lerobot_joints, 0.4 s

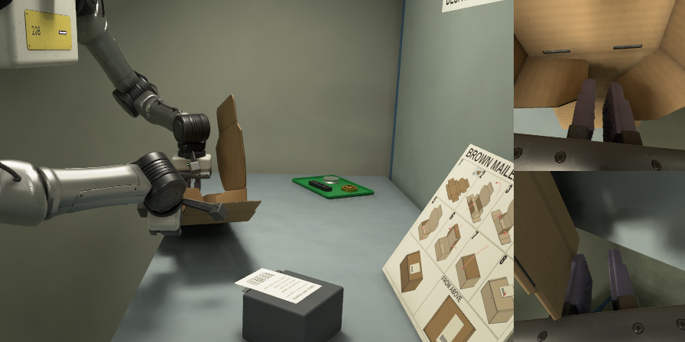R joints 18 42 -56 111 -106 49 -143, 341 -86 922, -3 75 -67, 4 -66 -75, 21. L joints 12 49 -51 117 39 -84 -33, 325 254 884, 1 1 -100, -100 -5 -1, 12. Torso joints 509. Base. Camera 549 -1072 1253, -4 97 -22, 100 5 2
{"right_j1.pos": 17.6, "right_j2.pos": 42.3, "right_j3.pos": -56.4, "right_j4.pos": 110.8, "right_j5.pos": -105.6, "right_j6.pos": 49.4, "right_j7.pos": -143.4, "right_grip.pos": 22, "left_j1.pos": 12.4, "left_j2.pos": 48.8, "left_j3.pos": -51.2, "left_j4.pos": 117.1, "left_j5.pos": 38.6, "left_j6.pos": -84.4, "left_j7.pos": -33.5, "left_grip.pos": 13, "t1.pos": 509.2, "forward.pos": 0.0, "left.pos": 0.0, "turn_left.pos": 0.0}

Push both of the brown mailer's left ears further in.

{"right_j1.pos": 18.9, "right_j2.pos": 39.1, "right_j3.pos": -57.9, "right_j4.pos": 112.0, "right_j5.pos": -111.1, "right_j6.pos": 51.5, "right_j7.pos": -137.7, "right_grip.pos": 54, "left_j1.pos": 12.3, "left_j2.pos": 48.7, "left_j3.pos": -51.4, "left_j4.pos": 116.7, "left_j5.pos": 38.7, "left_j6.pos": -84.1, "left_j7.pos": -33.8, "left_grip.pos": 13, "t1.pos": 508.7, "forward.pos": 0.0, "left.pos": 0.0, "turn_left.pos": 0.0}
